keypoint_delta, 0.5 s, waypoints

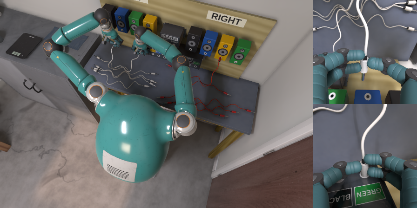R -106 1010 918, -9 97 23, -92 -17 35, 4, tips 0 -13 130, 12 7 130, -12 10 131. L -246 873 861, 7 98 17, -92 0 39, 5, tips 0 12 129, 12 -8 130, -12 -12 131. Base. Camera 1978, 1 89 46, 100 -1 0

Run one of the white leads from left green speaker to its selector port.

R501500500498499504506501501t500514491i500488493m500488493 L501501503503500497494500501t500490494i500508495m500509495 B500500500
